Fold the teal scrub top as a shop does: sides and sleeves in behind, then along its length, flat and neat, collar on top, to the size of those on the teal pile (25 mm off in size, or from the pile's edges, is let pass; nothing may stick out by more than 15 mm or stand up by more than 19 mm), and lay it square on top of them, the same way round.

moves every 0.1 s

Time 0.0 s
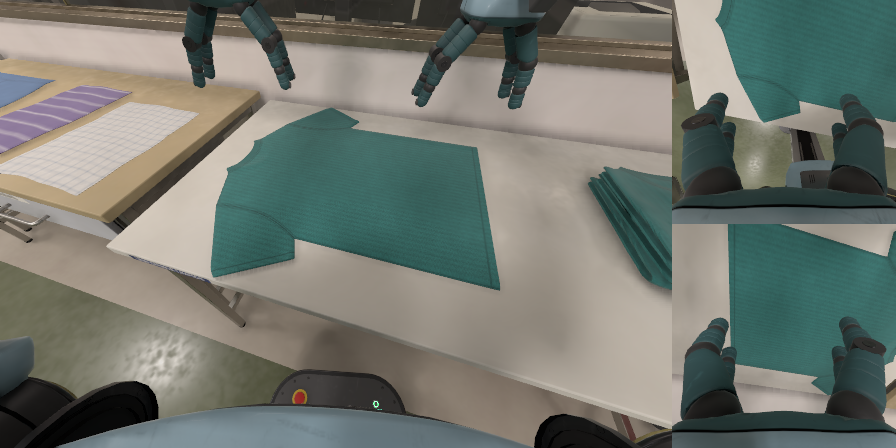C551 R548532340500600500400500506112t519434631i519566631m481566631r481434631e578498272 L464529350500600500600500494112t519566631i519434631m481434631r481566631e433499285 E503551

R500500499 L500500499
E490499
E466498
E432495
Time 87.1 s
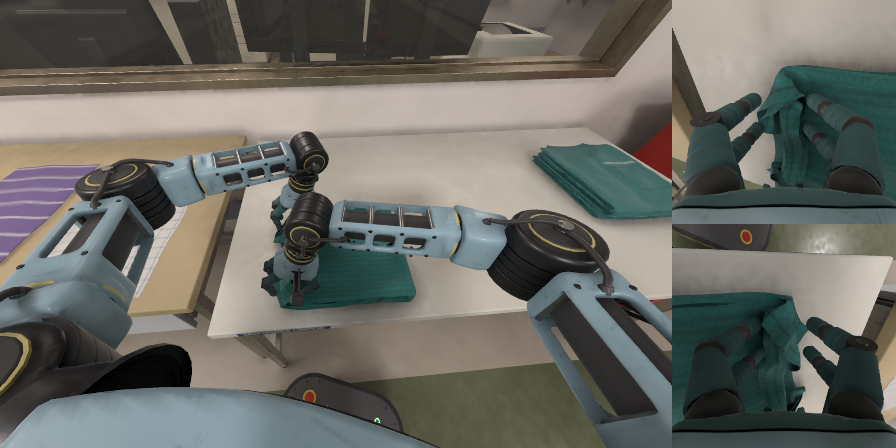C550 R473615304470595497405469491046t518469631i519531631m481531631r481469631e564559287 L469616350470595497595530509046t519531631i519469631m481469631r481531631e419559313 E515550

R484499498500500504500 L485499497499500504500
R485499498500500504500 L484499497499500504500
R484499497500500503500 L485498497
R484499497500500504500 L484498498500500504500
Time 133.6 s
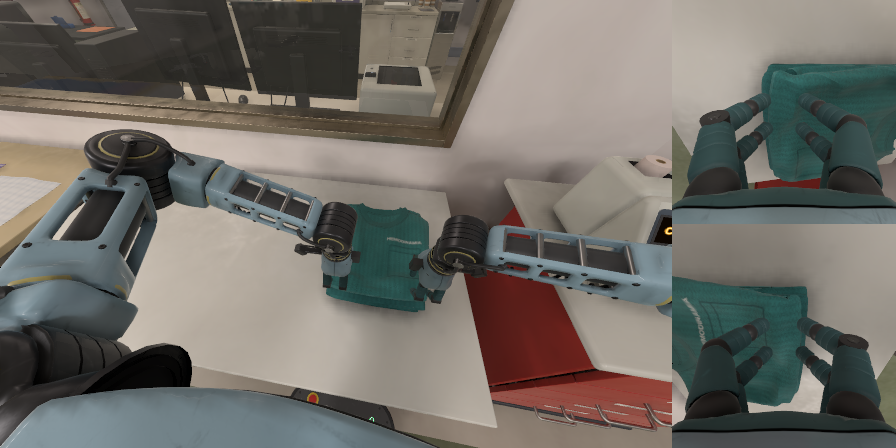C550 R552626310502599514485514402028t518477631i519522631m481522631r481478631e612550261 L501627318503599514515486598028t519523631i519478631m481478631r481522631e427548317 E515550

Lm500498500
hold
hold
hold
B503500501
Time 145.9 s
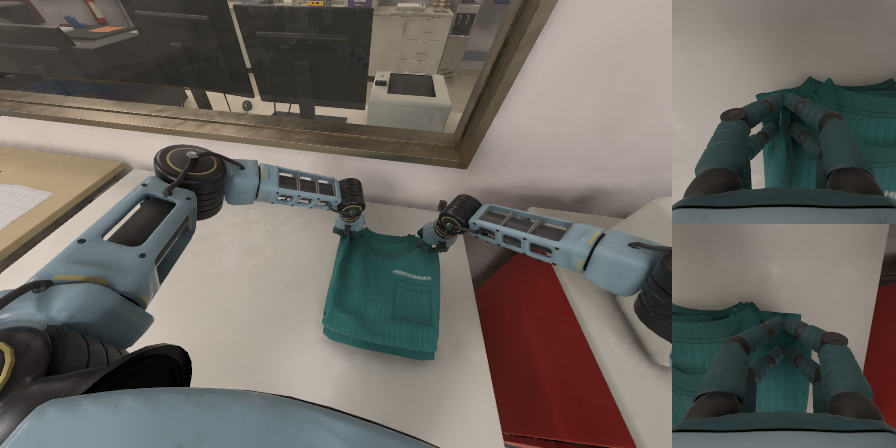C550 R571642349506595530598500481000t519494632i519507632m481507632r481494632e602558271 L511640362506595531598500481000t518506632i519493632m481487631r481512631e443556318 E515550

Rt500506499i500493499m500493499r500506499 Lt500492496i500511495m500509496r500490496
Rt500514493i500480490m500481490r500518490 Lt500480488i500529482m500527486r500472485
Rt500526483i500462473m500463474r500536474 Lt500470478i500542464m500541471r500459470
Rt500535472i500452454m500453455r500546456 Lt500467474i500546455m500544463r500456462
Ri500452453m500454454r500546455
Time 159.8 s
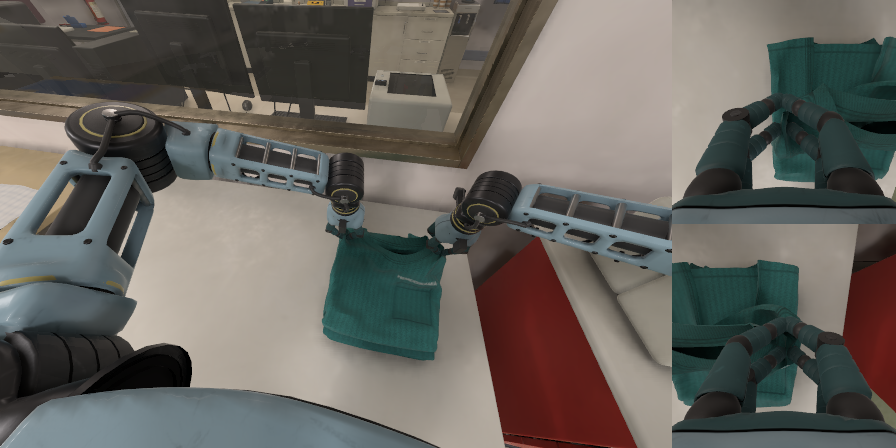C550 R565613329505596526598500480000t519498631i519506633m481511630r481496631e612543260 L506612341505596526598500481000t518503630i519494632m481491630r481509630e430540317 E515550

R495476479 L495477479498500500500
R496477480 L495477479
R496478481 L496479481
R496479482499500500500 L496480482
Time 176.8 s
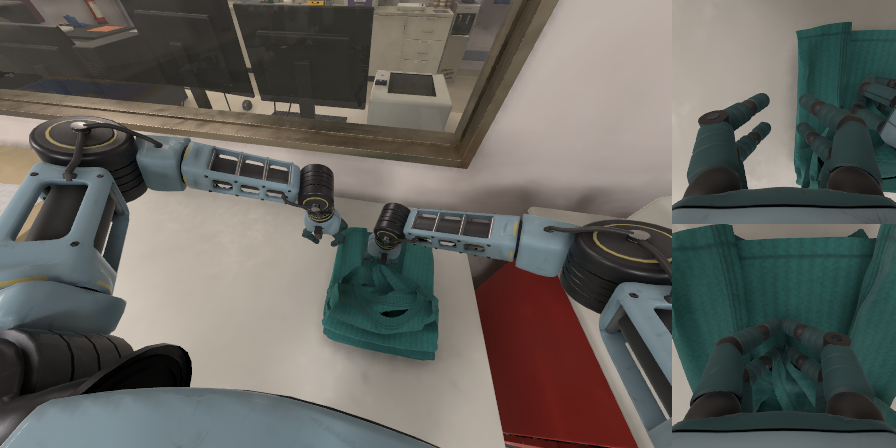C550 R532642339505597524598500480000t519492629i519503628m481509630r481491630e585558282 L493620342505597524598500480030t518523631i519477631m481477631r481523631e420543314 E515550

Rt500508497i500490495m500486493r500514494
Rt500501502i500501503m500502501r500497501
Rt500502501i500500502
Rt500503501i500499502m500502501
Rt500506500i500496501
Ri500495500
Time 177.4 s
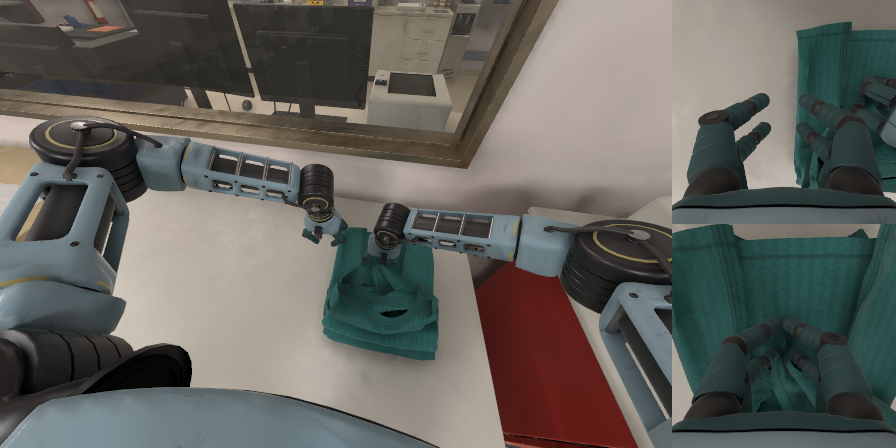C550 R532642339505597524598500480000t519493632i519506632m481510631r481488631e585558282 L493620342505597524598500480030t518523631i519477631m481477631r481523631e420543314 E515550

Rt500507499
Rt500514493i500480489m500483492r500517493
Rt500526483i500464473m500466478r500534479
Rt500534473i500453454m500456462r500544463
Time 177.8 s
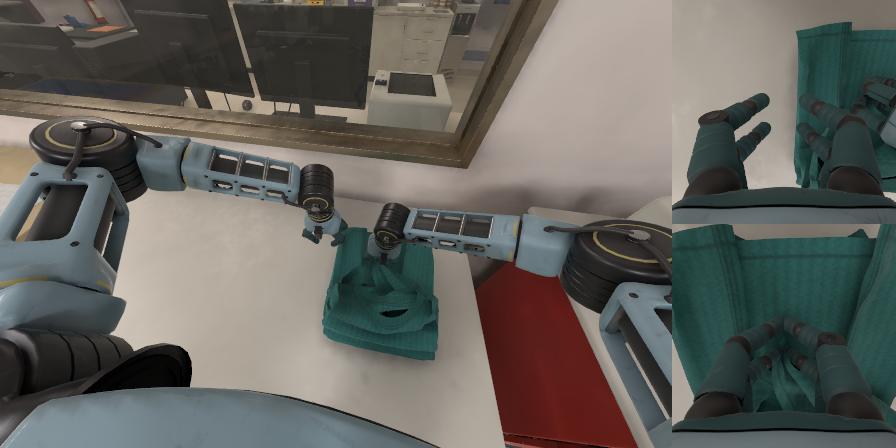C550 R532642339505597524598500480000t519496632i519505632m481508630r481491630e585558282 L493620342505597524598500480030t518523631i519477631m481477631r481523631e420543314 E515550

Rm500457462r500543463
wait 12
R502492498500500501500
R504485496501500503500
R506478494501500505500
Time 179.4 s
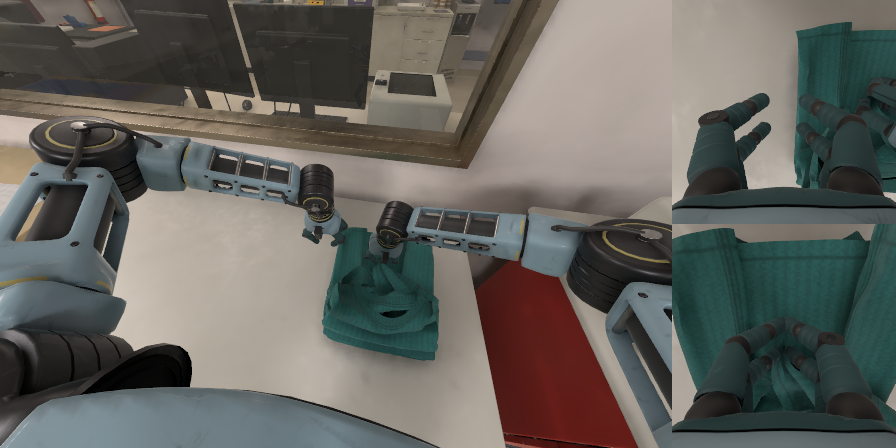C550 R533639338503597524598502480000t519497631i519505632m481508630r481491630e586557281 L493620342505597524598500480030t518523631i519477631m481477631r481523631e420543314 E515550

R508475493501500506500 L501499498
R509474491501500507500 L505500498499500498500
R512473489502500508500 L509501497498500496500
R514474485502500509500 L513503496497500495500
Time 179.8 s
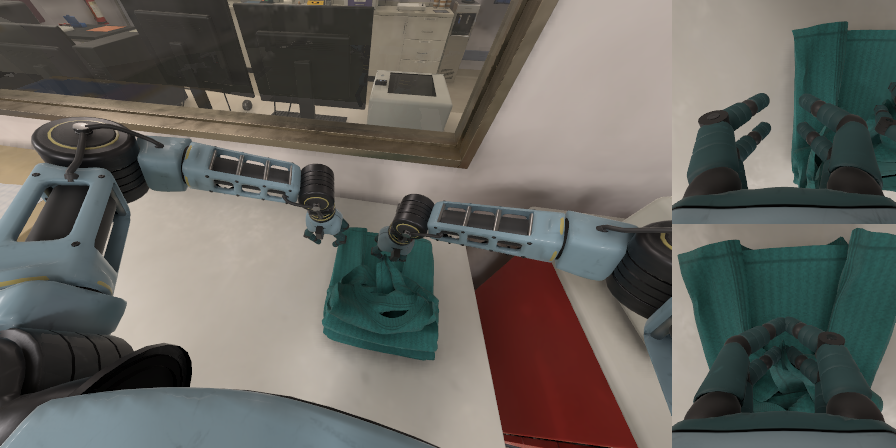C550 R536631335495596526598510480000t519497631i519505632m481508630r481491630e594553277 L495620341507597523598498481030t518523631i519477631m481477631r481523631e420543314 E515550

R516474481502500510500 L517504495497500495500e510502504
R519475477502500510500 L521504494497500495500
R521477474502500511500 L524504494498500495500
R523482473501500511500 L526504492498500495500
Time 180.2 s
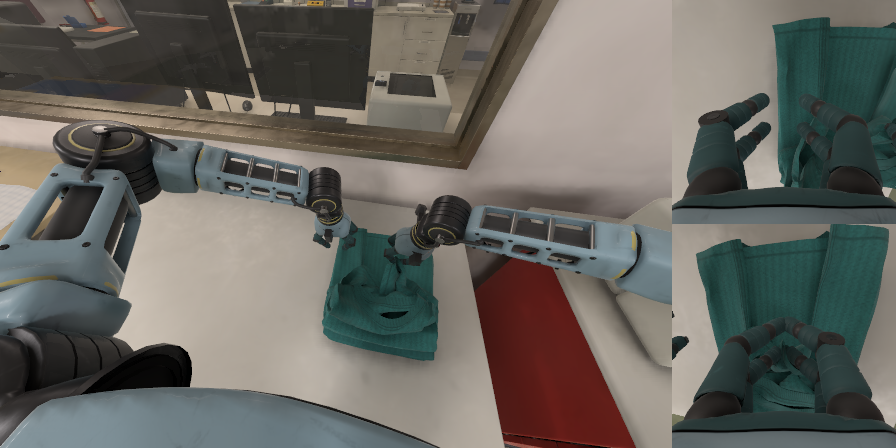C550 R542624329484595529596522481000t519497631i519505632m481507630r481491630e606551268 L501623340512597520598492481030t518523631i519477631m481477631r481523631e423545315 E515550

R523486472501500511500 L526504492499500495500
R522490472501500511500 L526504491499500496500
R521493473502500511500r500543462 L525505492499500496500
R520496475502500510500 L523506492499500496500
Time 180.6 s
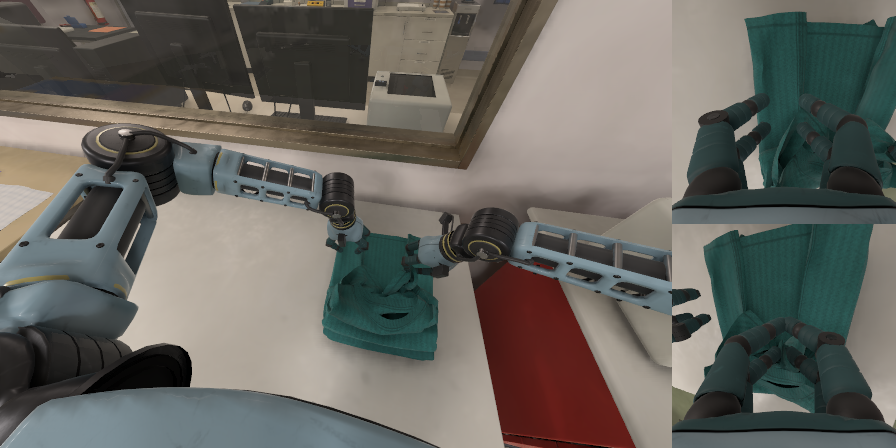C550 R548621320473591530592534482000t519497631i519505632m481507630r481491630e616551254 L510624338516597518597487481030t518523631i519477631m481477631r481523631e428546317 E515550

R519498476502500510500 L521507492499500496500
R516499478501500509500 L518507493500500496500
R514500481501500507500 L515506494500500497500
R509499487 L510504495
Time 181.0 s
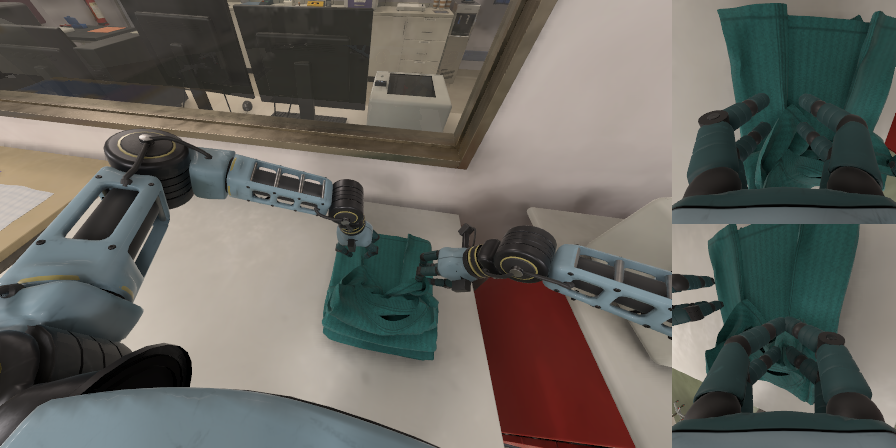C550 R554620314464588532589543482000t519497631i519505632m481507630r481490630e622552242 L516627336520596518597484481030t518523631i519477631m481477631r481523631e432549318 E515550

R505500493500500502500
hold
hold
R499499499
hold
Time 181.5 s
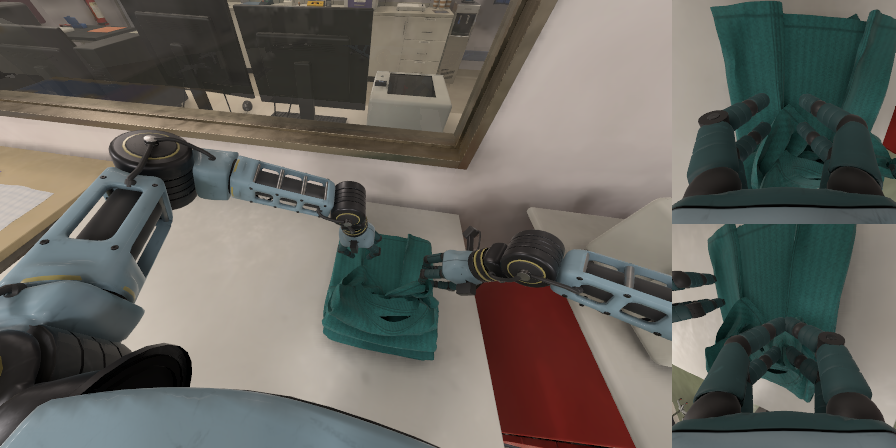C550 R555621313463587532588544482000t519497631i519505632m481507630r481490630e623553239 L517627335520596518597483481030t518523631i519477631m481477631r481523631e434549318 E515550

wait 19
L500500499t500502500i500498500m500499500r500501500
L501502498500500502500m500498500r500502500
L504505497501500505500t500504500i500496500m500496500r500504500
L506509496502500509500
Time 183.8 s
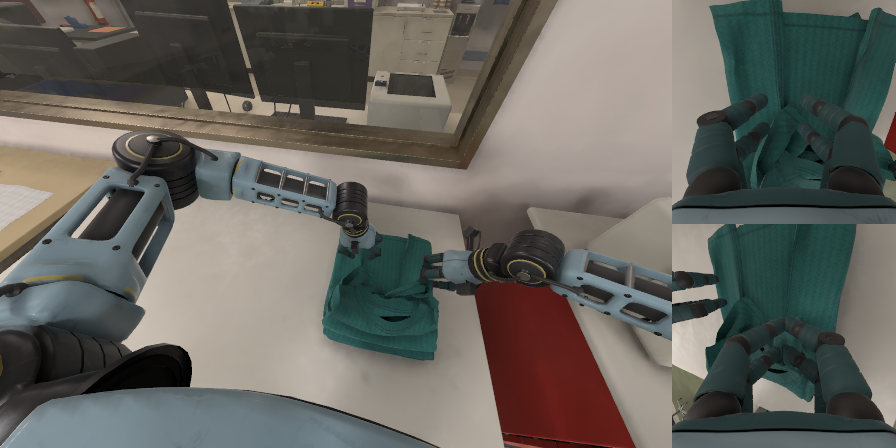C550 R555620313463587532588544482000t519497631i519505632m481507630r481490630e623553239 L517628335519597518597485481034t518525631i519475631m481475631r481525631e435549318 E515550

L508512495502500511500t500503500i500496500m500496500r500504500
L508514494502500512500t500502500
L507515494502500511500t500502500
L506516494503500510500
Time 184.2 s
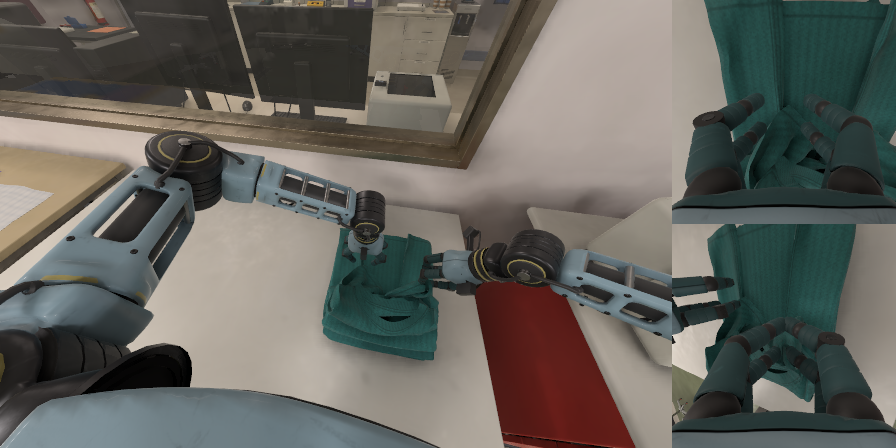C550 R555620313463587532588544482000t519497631i519505632m481507630r481490630e623553239 L520632334506598519598498481040t518528631i519472631m481472631r481528631e445551319 E515550

L505517495503500510500
L504517496502500509500
L503516497502500507500
L502515497502500505500
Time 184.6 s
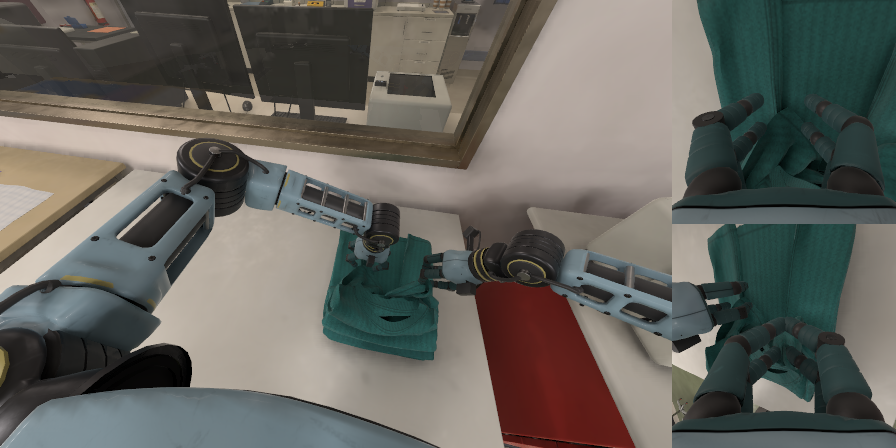C550 R555620313463587532588544482000t519497631i519505632m481507630r481490630e623553239 L521637333497598522598507481041t518529631i519472631m481471631r481529631e453553318 E515550

L500513498501500504500
L500509498
hold
L501502499
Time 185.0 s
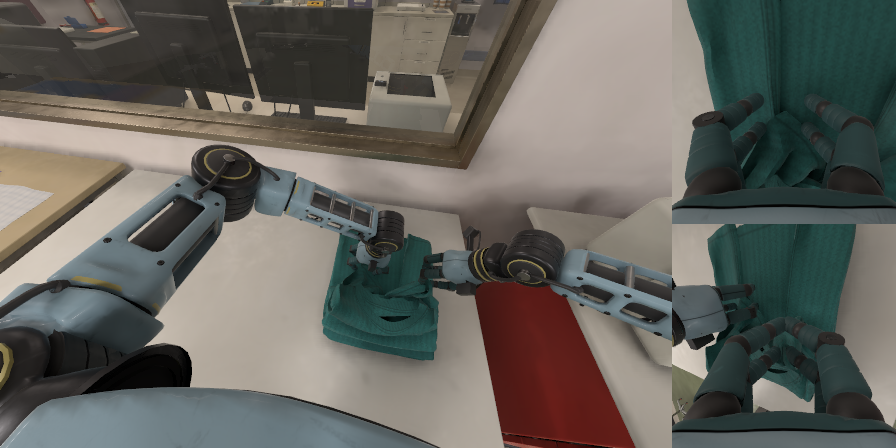C550 R555620313463587532588544482000t519497631i519505632m481507630r481490630e623553239 L521641332492597522597512481041t518529631i519471631m481471631r481529631e456555317 E515550

L501500499m500501500r500499500
L502500499t500495499i500508498m500508498r500492498
L502499498t500496500i500504500m500505500r500495500
L502500498t500499500i500502500m500502500r500498500
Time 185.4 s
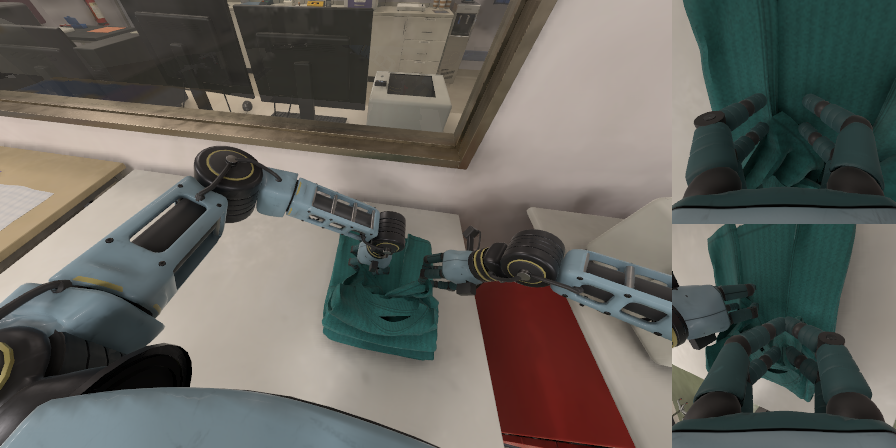C550 R555620313463587532588544482000t519497631i519505632m481507630r481490630e623553239 L522642332492597523597512481034t518526630i519476630m481476630r481524631e457555317 E515550

L502500499t500491498i500513496m500514496r500486496
L502500499t500496500i500503500m500503500r500498500
L502500499t500492498i500512497m500512496r500488496
L502500498t500499502i500499502m500499502r500501502
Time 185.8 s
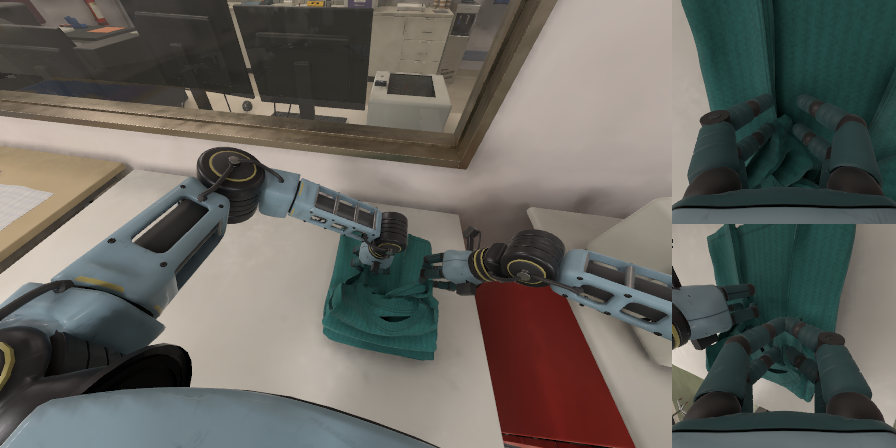C550 R555620313463587532588544482000t519497631i519505632m481507630r481490630e623553239 L523642332492597523597512481022t518520630i519482629m481482629r481518629e458556317 E515550

L502500499t500495499i500508498m500508498r500492498
L502500499t500485495i500521491m500522491r500478491
L502500499t500497501i500501502m500501502r500499502
L502500498t500500502i500497503m500496503r500504503
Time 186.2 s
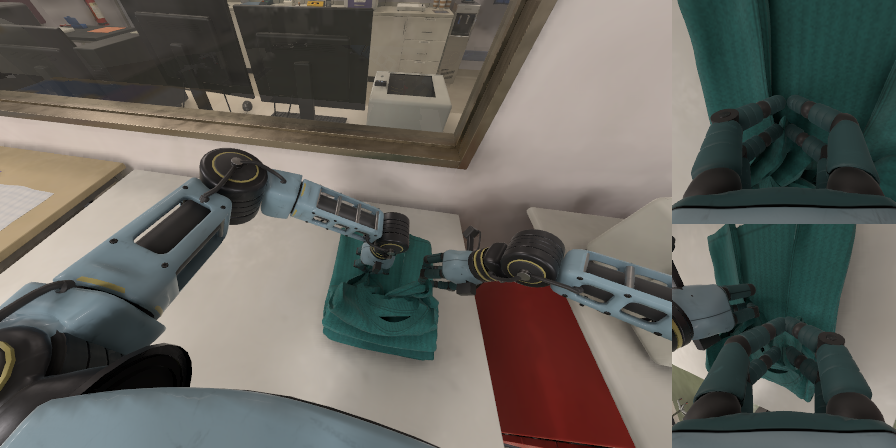C550 R555620313463587532588544482000t519497631i519505632m481507630r481490630e623553239 L524642332492597523597512481000t518510628i519495626m481491628r481509628e459556317 E515550

Lt500500501i500500501m500505499r500495499
L501499499t500486494i500519490m500522489r500478489
Lt500498499i500503499m500503499r500497499
L500499499t500493497i500510496m500513494r500487494
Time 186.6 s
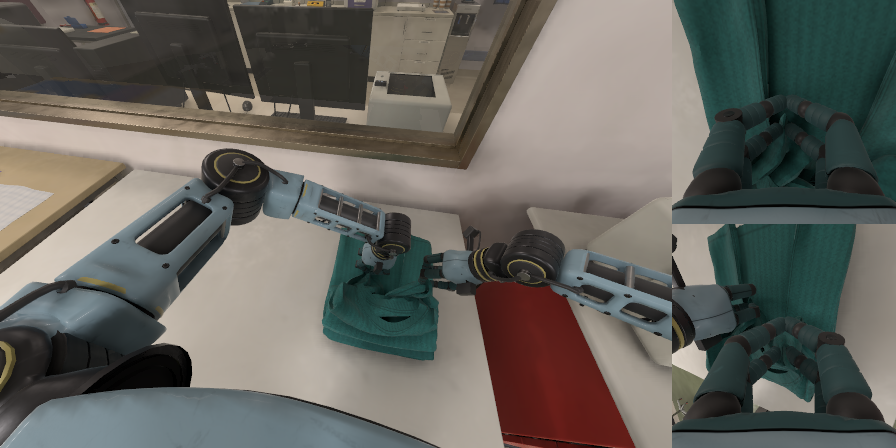C550 R555620313463587532588544482000t519497631i519505632m481507630r481490630e623553239 L525642332492597523597512481000t518508628i519496626m481492629r481508629e460556316 E515550

Lt500501503i500496504m500495502r500505502
Lt500501503i500497504
Lt500500502i500498503m500495502
Lt500496500i500501501
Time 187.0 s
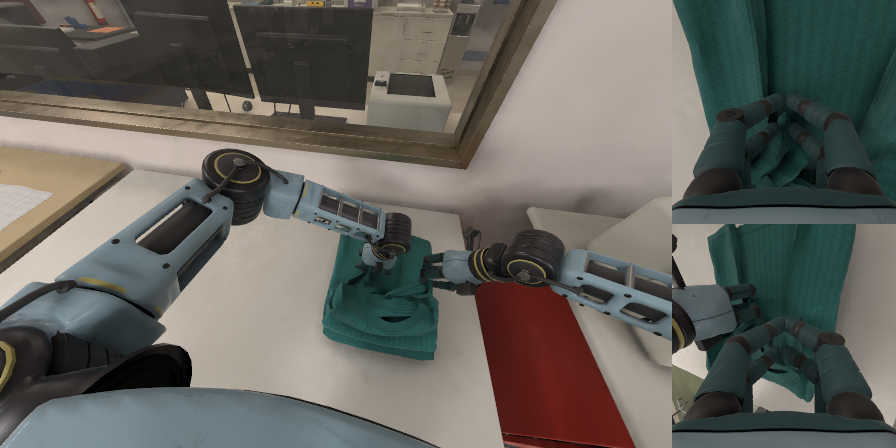C550 R555620313463587532588544482000t519497631i519505632m481507630r481490630e623553239 L525642331492597523597512481000t518509631i519493630m481488630r481512630e460556316 E515550

Lt500495500i500503501
Lt500495500i500504500
Lt500495500i500505500
Lt500494499i500506499
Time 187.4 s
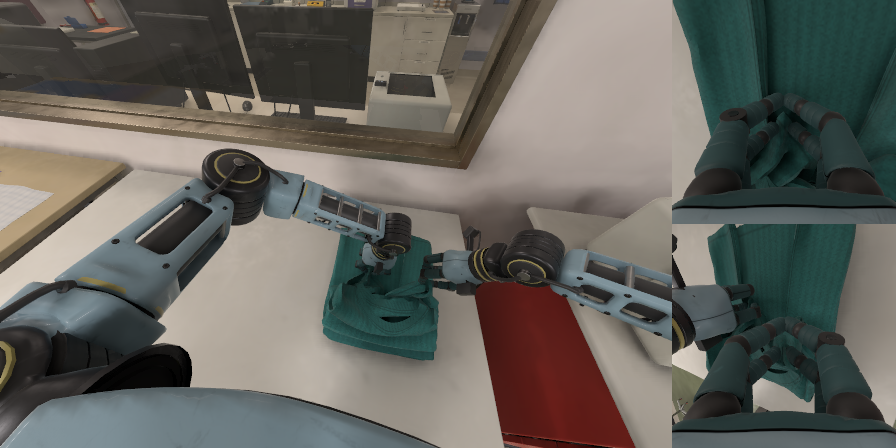C550 R555620313463587532588544482000t519497631i519505632m481507630r481490630e623553239 L525642331492597523597512481000t518506632i519493632m481487631r481513631e460556316 E515550

Lt500490495i500515492m500513495r500487495
Lt500478486i500533477m500531482r500469482
Lt500468476i500545459m500542467r500458467
Lt500468474i500545456m500540465r500460465
Lt500469475
Lt500469476
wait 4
L498500500
hold
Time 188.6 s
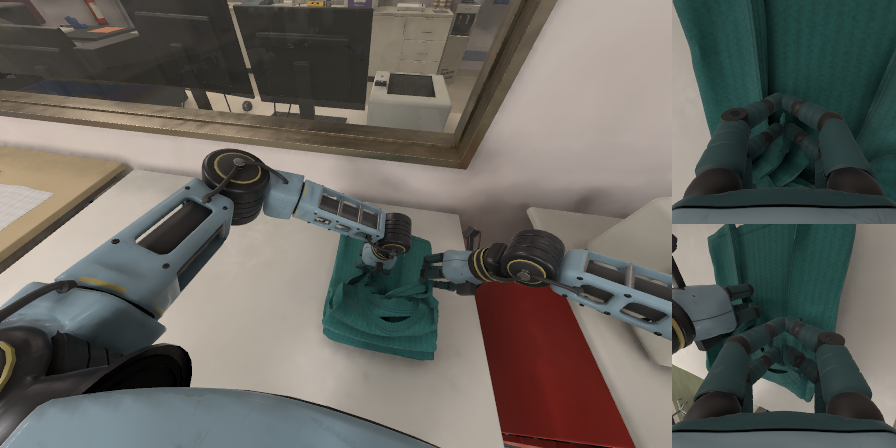C550 R555620313463587532588544482000t519497631i519505632m481507630r481490630e623553239 L525642331492597523597512481000t518503630i519494632m481492629r481508629e460556316 E515550

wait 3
L499499499
hold
L500497499500501499500
L502494499500503497500
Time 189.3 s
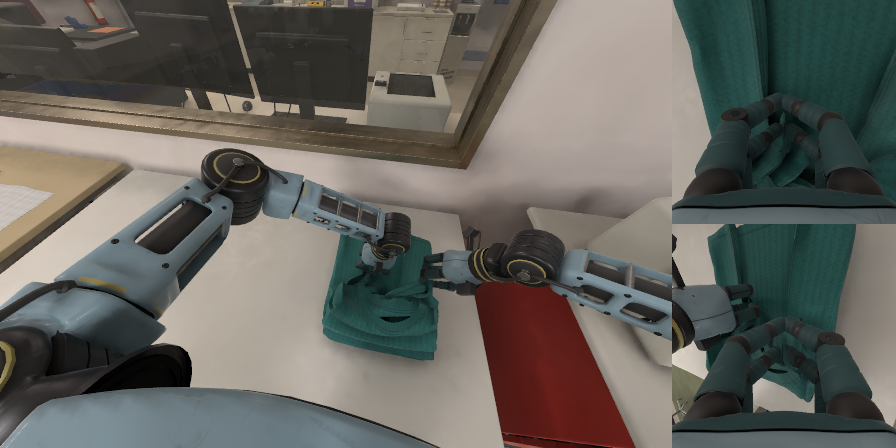C550 R555620313463587532588544482000t519497631i519505632m481507630r481490630e623553239 L525642332493597523597512480000t518503630i519494632m481492629r481508629e459556317 E515550

L505490500499505495500
L507487500498506493500
L509487500498508492500
L511489500498509490500e489496502
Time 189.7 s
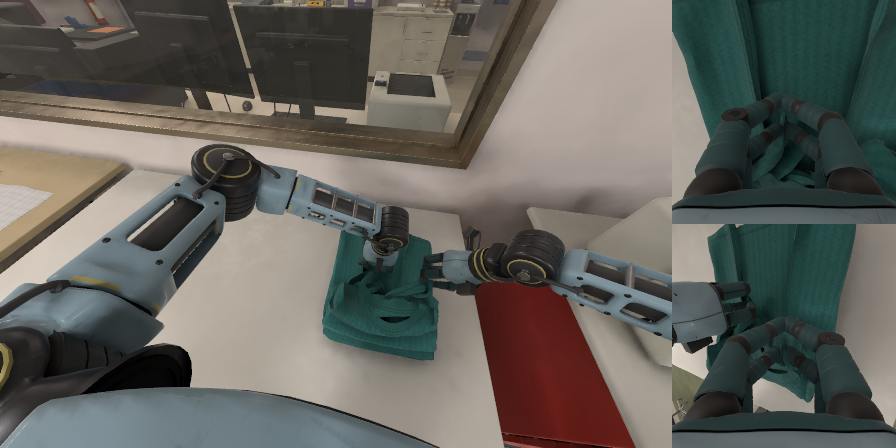C550 R555620313463587532588544482000t519497631i519505632m481507630r481490630e623553239 L528638332502598521596504473000t518503630i519494632m481492629r481508629e457555317 E515550

L514492499498510489500e490497502
L515494498498511488500
L516496498498512487500
L517496498499512487500
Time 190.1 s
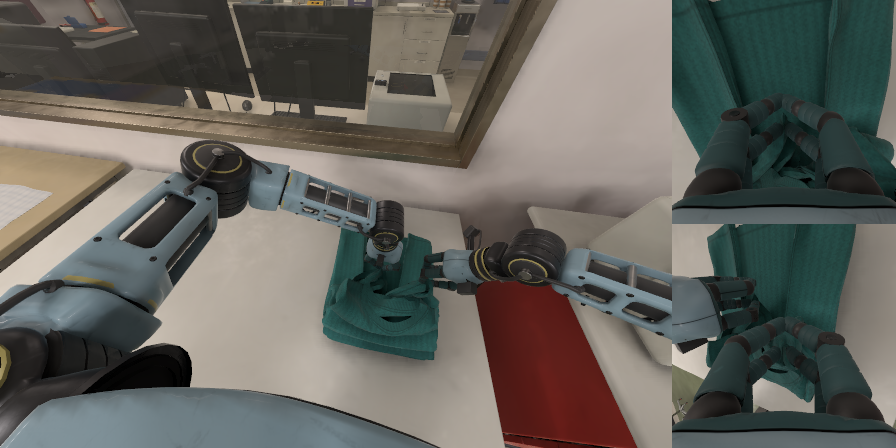C550 R555620313463587532588544482000t519497631i519505632m481507630r481490630e623552239 L533636331517597518592491462000t518503630i519494632m481492629r481508629e454553318 E515550

L517497497499512487500t501470477
L517498496500512488500m500540466
L516498497500511488500
L515498497500510489500
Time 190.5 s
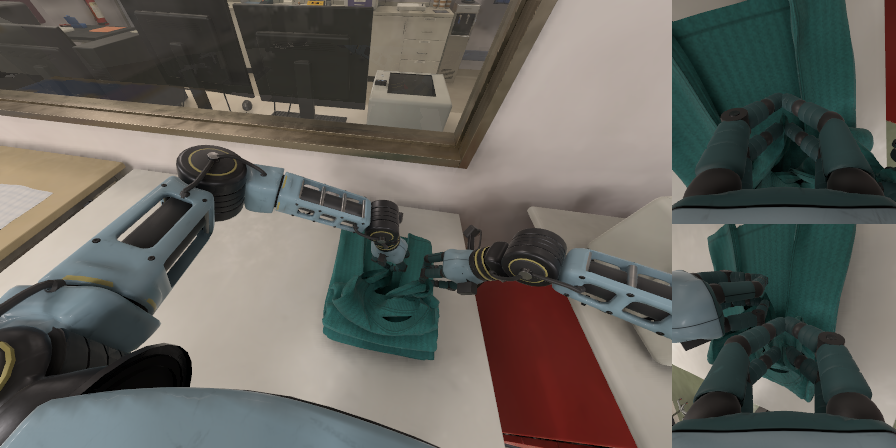C550 R555620313463587532588544482000t519497631i519505632m481507630r481490630e623552239 L540635330531594514584479450000t519503630i519494632m481492629r481508629e451556318 E515550

L511498498500508492500
L506499498
hold
hold
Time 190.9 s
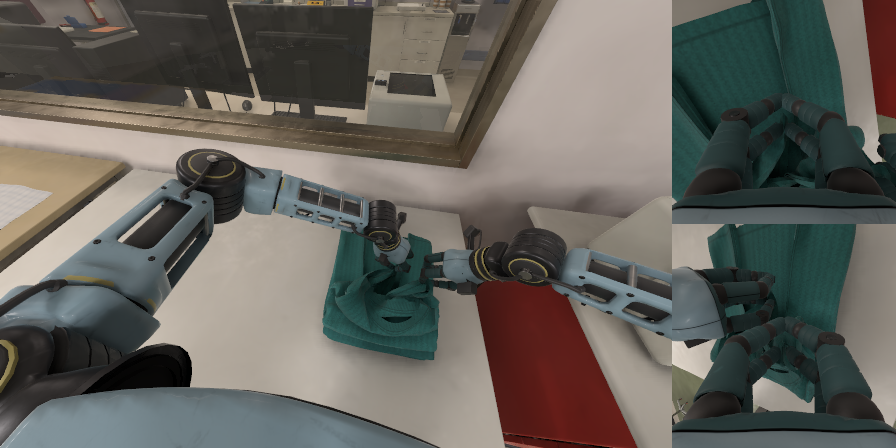C550 R555620313463587532588544482000t519497631i519505632m481507630r481490630e623552239 L542635330537592512580475446000t519503630i519494632m481492629r481508629e450557318 E515550

hold
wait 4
L502500499500501497500
L505501498500502494500
L508503497500504491500
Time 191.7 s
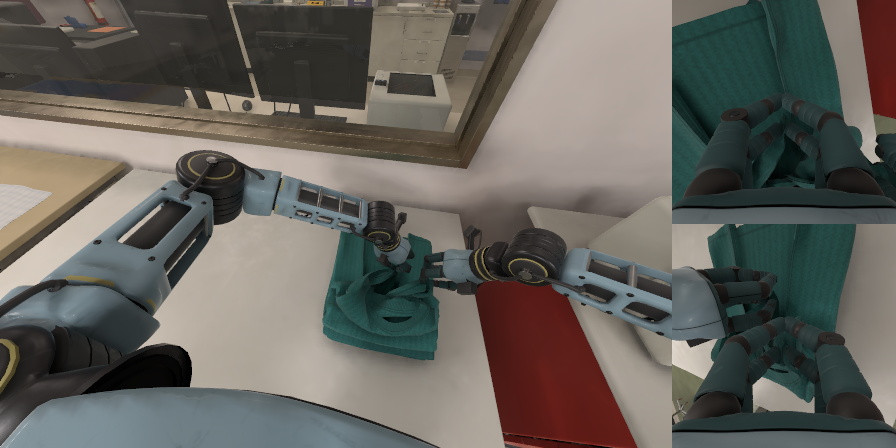C550 R555620313463587532588544482000t519497631i519505632m481507630r481490630e623552239 L543635330540591512579472445000t519503630i519494632m481492629r481508629e450558318 E515550

L510505496500505489500
L511506495500505488500
L511507495500505488500
L510507495500504490500
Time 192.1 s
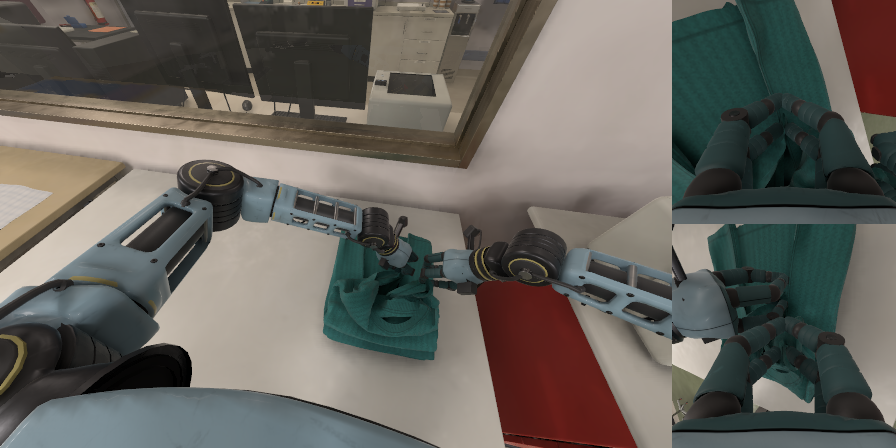C550 R555620313463587532588544482000t519497631i519505632m481507630r481490630e623552239 L547637329552585509571463441000t519503630i519494632m481492629r481508629e448561318 E515550

L508507495500504492500t500470477i500545457m500539467r500460466
Lt500478485i500537471m500532478r500467477
Lt500495495i500514490m500513494r500487493
Lt500508501i500495499m500497502r500503501
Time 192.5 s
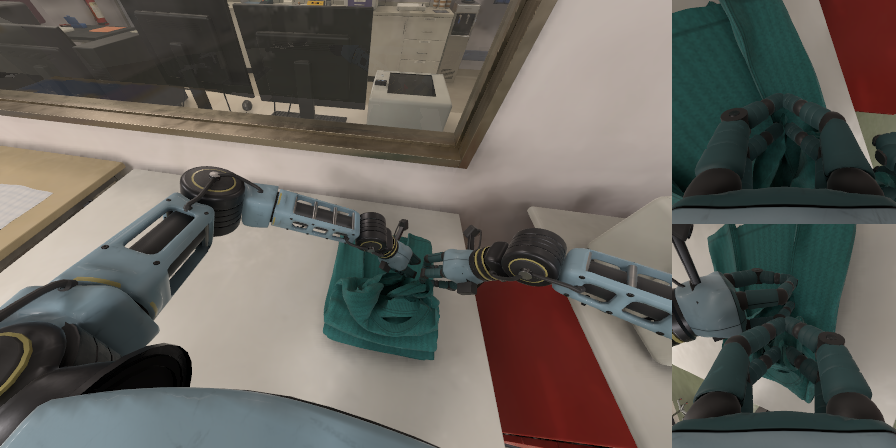C550 R555620313463587532588544482000t519497631i519505632m481507630r481490630e623552239 L549639328557582507567459439000t519505630i519494631m481492629r481508629e448564317 E515550

L499500499500500499500t500509501i500493500m500494502r500505502
Lm500494502r500506502
L499500499
Lm500498500r500502500
Lt500505500i500494500m500495500r500505500
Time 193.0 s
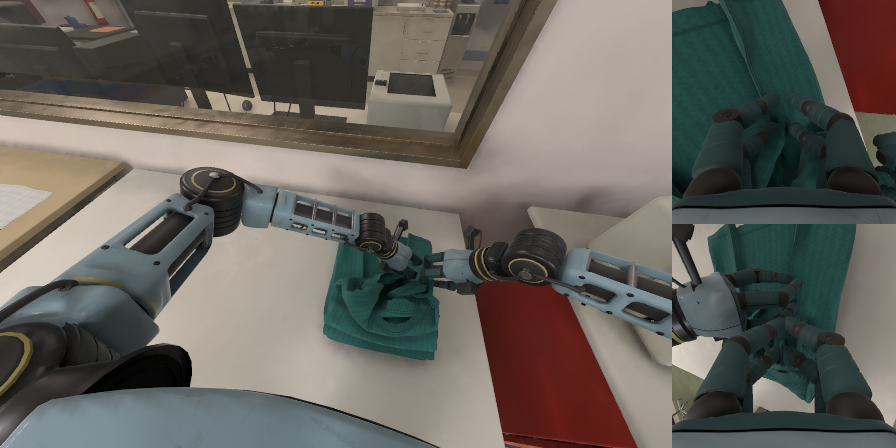C550 R555620313463587532588544482000t519497631i519505632m481507630r481490630e623552239 L549639328557582507567459439009t519513631i519488631m481487631r481514631e447564317 E515550

L499498500t500505500
L498495501t500505500i500494500m500495500r500505500
L496489503500498502500t500504500i500495500m500496500r500504500
L493483506500497504500t500504500i500496500m500496500r500504500
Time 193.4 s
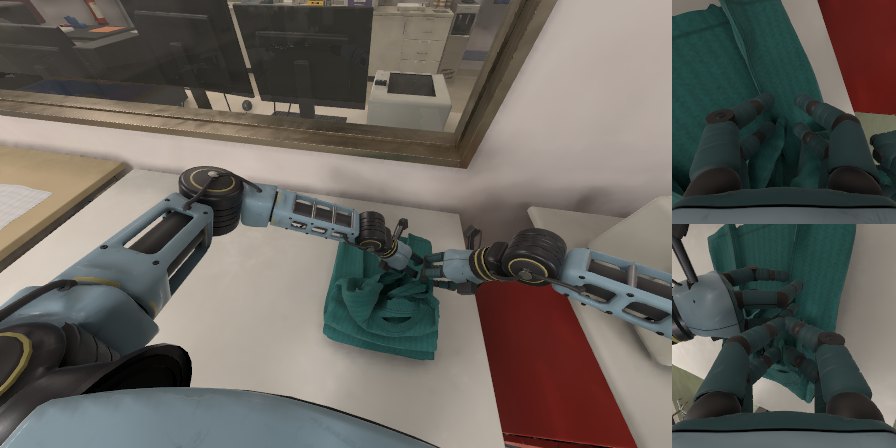C550 R555620313463587532588544482000t519497631i519505632m481507630r481490630e623552239 L549638328557582507568459439021t519519631i519482631m481482631r481519631e447564317 E515550

L489478509499495505500
L486475511499494507500i500498500m500498500
L480474514498493508500
L475474517498491510500t500501500i500499500m500499500r500501500
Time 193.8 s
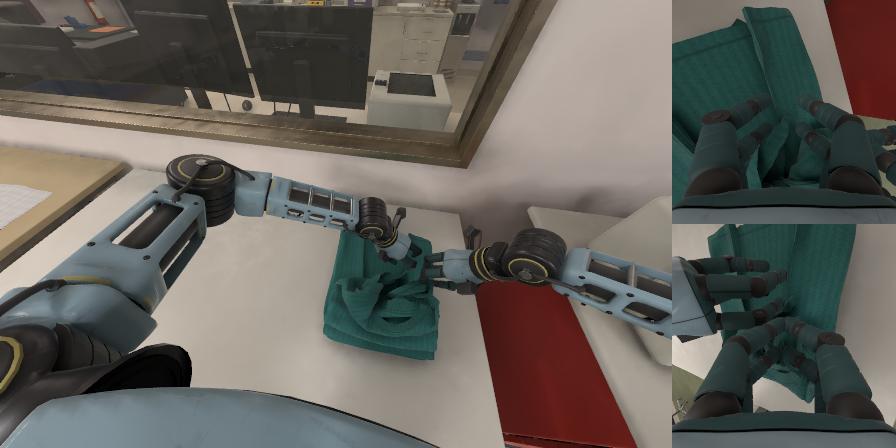C550 R555620313463587532588544482000t519497631i519505632m481507630r481490630e623552239 L545630332550586510574463444026t519521631i519479631m481479631r481521631e445558318 E515550

L469475518498490511500
Re500499501 L464477519498489512500e487476501
L461480519498488511500
L459483518498488511500
